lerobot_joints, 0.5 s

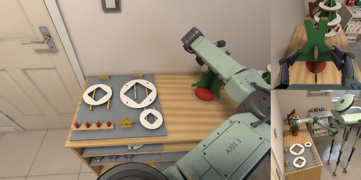R joints 68 98 -88 81 -131 102 96, 753 -453 197, 1 -76 -66, -100 -1 0, 96. Torso joints 604. Base. Head -3 46. Camera 237 -4 595, 70 -3 -72, -5 -100 0
{"j1.pos": 67.7, "j2.pos": 98.0, "j3.pos": -88.1, "j4.pos": 80.6, "j5.pos": -131.2, "j6.pos": 101.7, "j7.pos": 96.0, "grip.pos": 80, "t1.pos": 604.0, "forward.pos": 0.0, "left.pos": 0.0, "turn_left.pos": 0.0, "pan.pos": -2.9, "tilt.pos": 45.8}

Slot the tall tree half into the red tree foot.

{"j1.pos": 67.8, "j2.pos": 97.9, "j3.pos": -88.2, "j4.pos": 80.8, "j5.pos": -131.3, "j6.pos": 101.6, "j7.pos": 96.2, "grip.pos": 94, "t1.pos": 604.0, "forward.pos": 0.0, "left.pos": 0.0, "turn_left.pos": 0.0, "pan.pos": -2.9, "tilt.pos": 45.8}
